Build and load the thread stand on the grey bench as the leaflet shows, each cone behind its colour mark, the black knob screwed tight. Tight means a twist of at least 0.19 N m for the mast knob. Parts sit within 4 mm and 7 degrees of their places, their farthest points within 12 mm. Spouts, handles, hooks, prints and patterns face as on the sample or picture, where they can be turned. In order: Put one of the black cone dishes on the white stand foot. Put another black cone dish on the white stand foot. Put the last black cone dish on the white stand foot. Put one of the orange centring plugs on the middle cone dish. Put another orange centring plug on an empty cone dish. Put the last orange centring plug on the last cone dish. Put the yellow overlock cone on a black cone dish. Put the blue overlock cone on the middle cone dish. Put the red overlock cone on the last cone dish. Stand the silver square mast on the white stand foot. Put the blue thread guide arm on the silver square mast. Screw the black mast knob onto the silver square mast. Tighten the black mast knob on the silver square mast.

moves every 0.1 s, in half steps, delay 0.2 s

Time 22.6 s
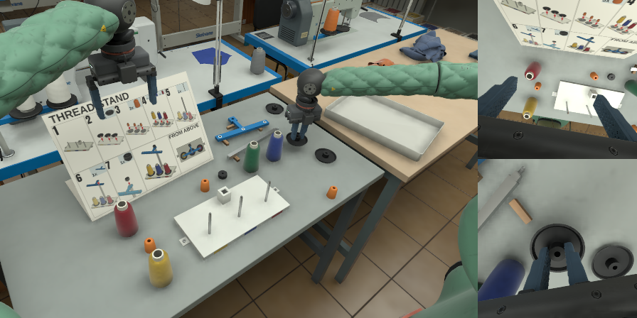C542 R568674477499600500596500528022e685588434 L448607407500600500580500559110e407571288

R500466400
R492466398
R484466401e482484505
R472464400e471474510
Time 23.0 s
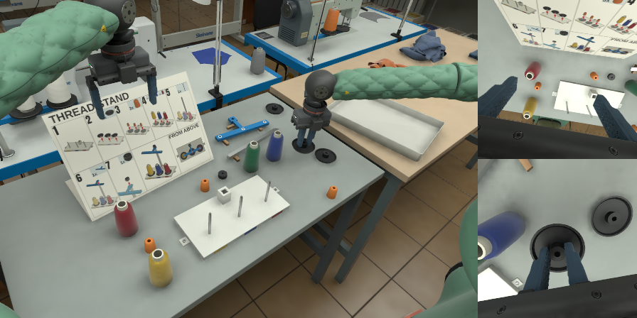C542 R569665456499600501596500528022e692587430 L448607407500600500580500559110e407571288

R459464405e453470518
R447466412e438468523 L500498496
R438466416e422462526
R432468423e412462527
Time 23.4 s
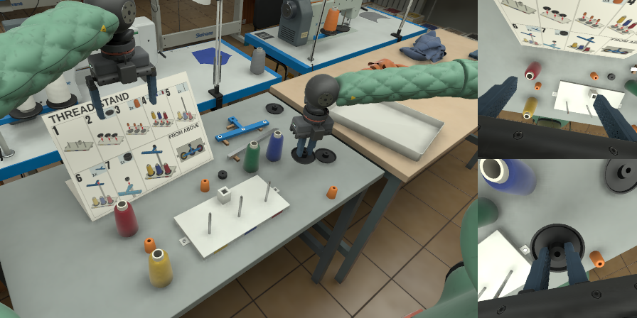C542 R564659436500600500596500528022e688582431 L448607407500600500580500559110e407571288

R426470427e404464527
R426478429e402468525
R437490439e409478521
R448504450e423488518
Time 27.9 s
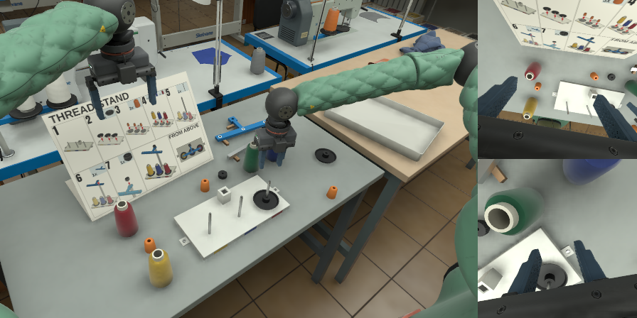C542 R542669436500600498596501528048e665580440 L448607407500600500580500559110e408571288

R586492556
R590492553
R592492551
R590494551e566520469
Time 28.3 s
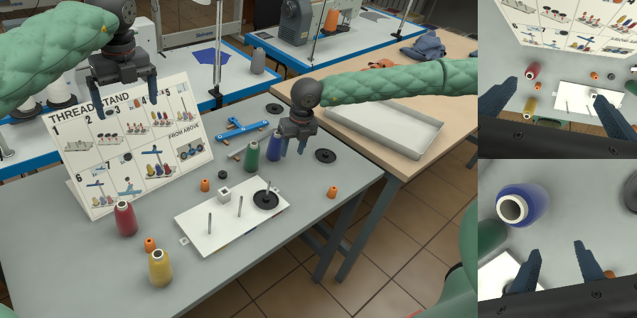C542 R560667449499600499596501528048e683584434 L448607407500600500580500559110e407571288

R590498549
R588502550502500498500
R578510544
R563516535
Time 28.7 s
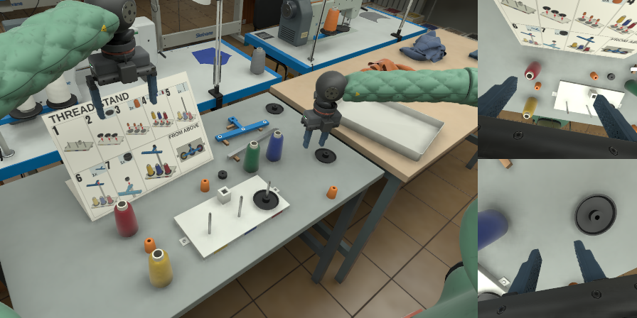C542 R580667460499600499596501528048e700590425 L448607407500600500580500559110e407571288

R542518521502500500500
R521518510
R506512502
hold
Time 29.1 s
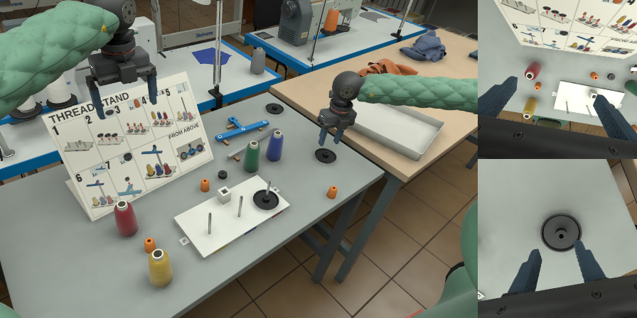C542 R594671468500600500596500528048e710596420 L448607407500600500580500559110e407571288

R500496498
hold
hold
R500506498e483492511
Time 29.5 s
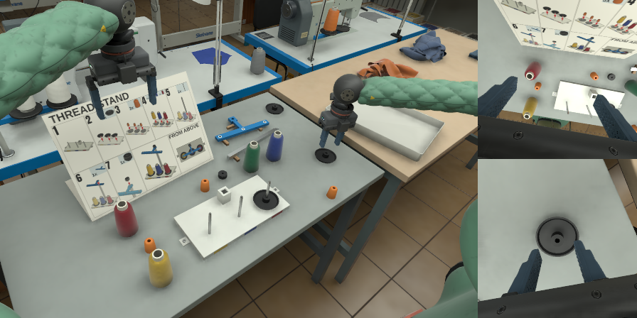C542 R595672468500600500596500528048e710597419 L448607407500600500580500559110e407571288

R500516498e485494511
R500528496e481500513
R500536496
R500534498
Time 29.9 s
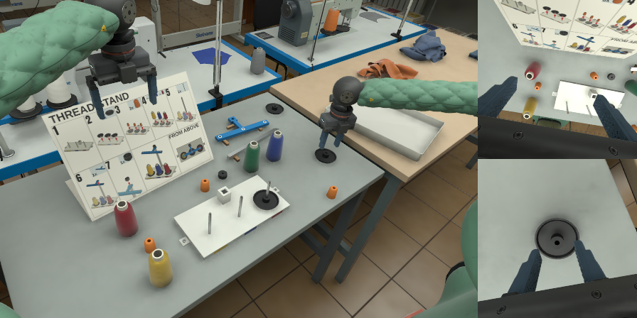C542 R595675468500600500596500528048e710596420 L448607407500600500580500559110e407571288

R500524498
R500516496e491512509
R500510496e491516509
R502504498
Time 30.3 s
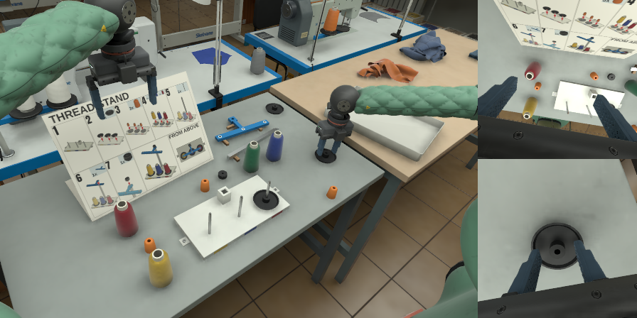C542 R595682468500600500596500528048e709598421 L448607407500600500580500559110e407571288

hold
R500496498
hold
R500496496500500500470
hold
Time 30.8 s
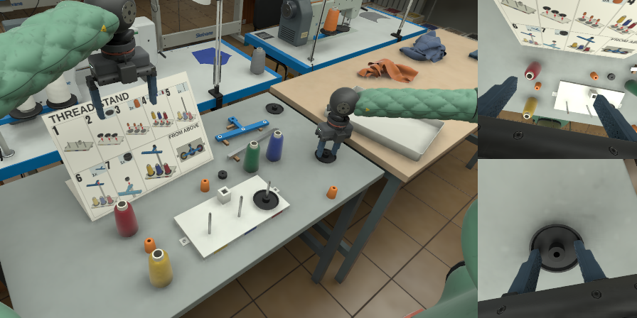C542 R595684468500600500596500528048e709600421 L448607407500600500580500559110e407571288

R500496498
hold
R500494498
R498482496
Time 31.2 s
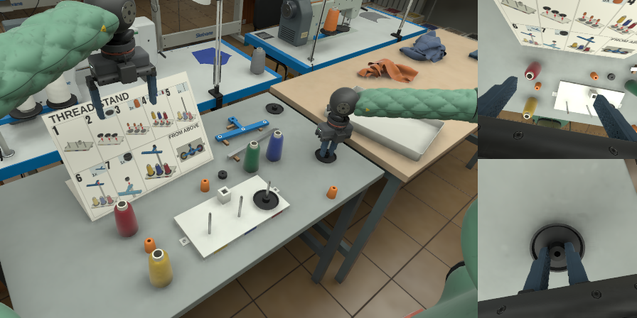C542 R595684468500600500596500528022e709600421 L448607407500600500580500559110e407571288

R493466490500500500495
R478444478
R463430461
R446432444e464468523
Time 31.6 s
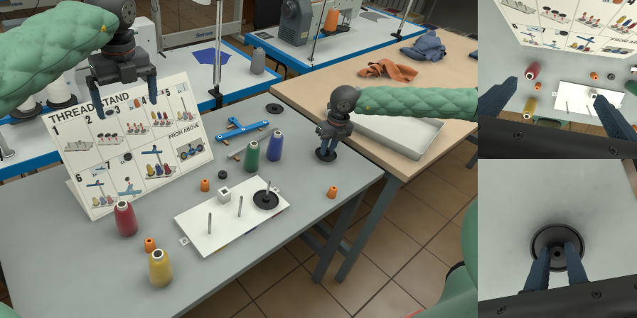C542 R594681468500600500596500528022e709599420 L448607407500600500580500559110e407571288

R435440433
R426450427
R426460425
R424464422e429468537
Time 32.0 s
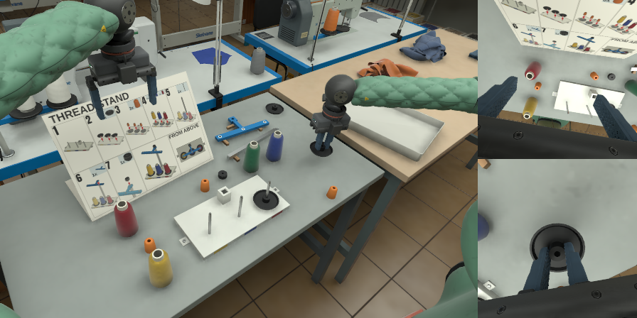C542 R583667457500600500596500528022e704594423 L448607407500600500580500559110e407571288

R426468421e424464536
R424470422e418464536
R420474418e411466537
R422478420e408466533
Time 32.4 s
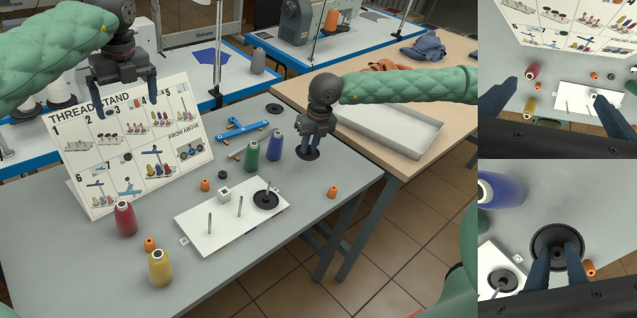C542 R567660442500600500596500528022e692587430 L448607407500600500580500559110e407571288

R420478420
R422478422
R422480420e394472526
R420482418e385470523
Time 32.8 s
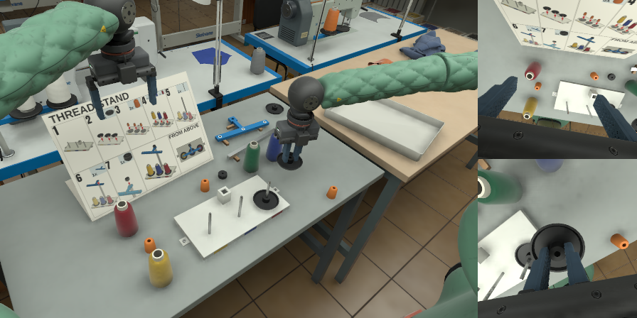C542 R550656426500600500596500528022e674580437 L448607407500600500580500559110e408571288

R420484420e385472519
R424490422e389478514
R426494423e388484510
R435500433e396492506
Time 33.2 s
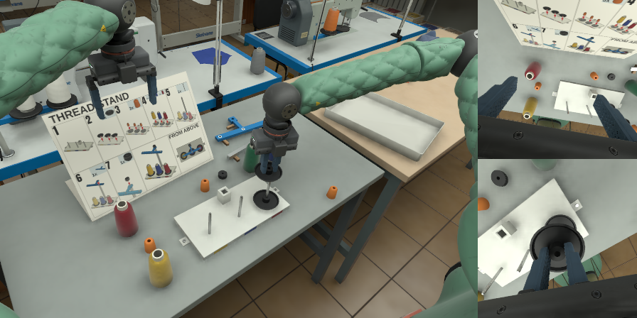C542 R533653409500600500596500528022e652573441 L448607407500600500580500559110e408571288

R452508449e420500504
R472512468
R487512483
R497508492
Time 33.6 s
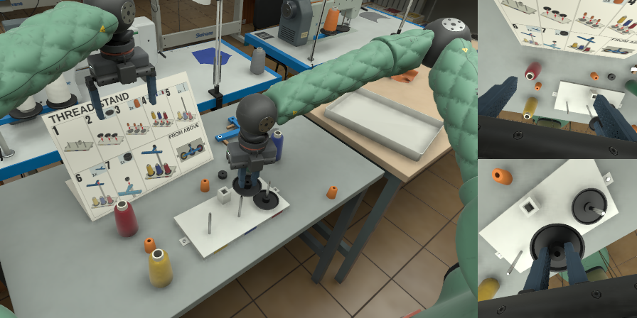C542 R519653396500600500596500528022e632569443 L448607407500600500580500559110e408571288

hold
hold
hold
hold
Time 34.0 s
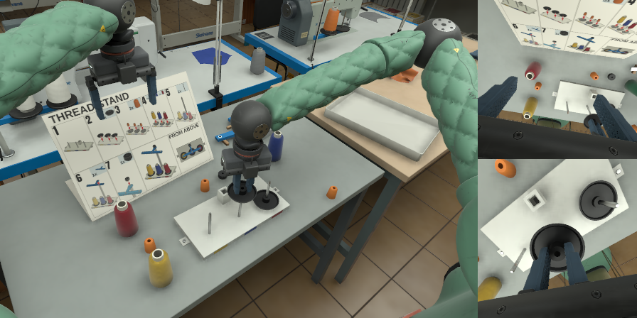C542 R517655394500600500596500528022e629570443 L448607407500600500580500559110e408571288

hold
R500498500
hold
R502498500
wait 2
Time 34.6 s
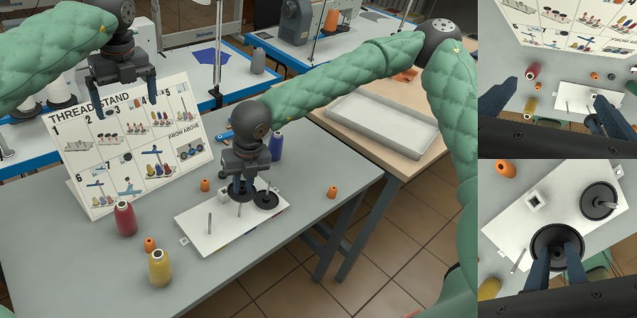C542 R517655394500600500596500528022e629570443 L448607407500600500580500559110e408571288

R502504498
R502512498
R502514498
R502512498
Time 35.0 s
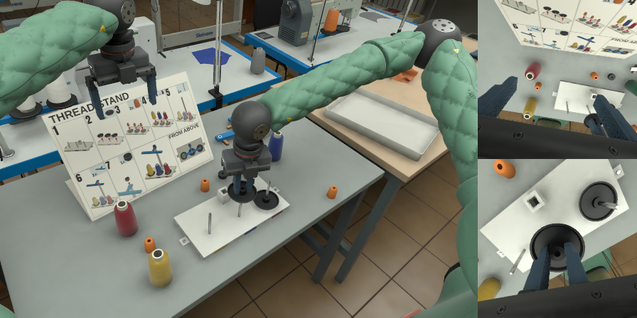C542 R517656394500600500596500528022e629570443 L448607407500600500580500559110e408571288

R502510498
R502514498
R500530498
R500548498e483526507
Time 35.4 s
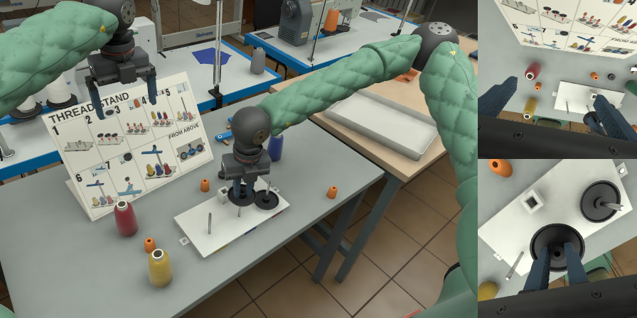C542 R517660394500600500596500528022e629572444 L448607407500600500580500559110e408571288

R502558498
R502560498
R502552498
R502544498
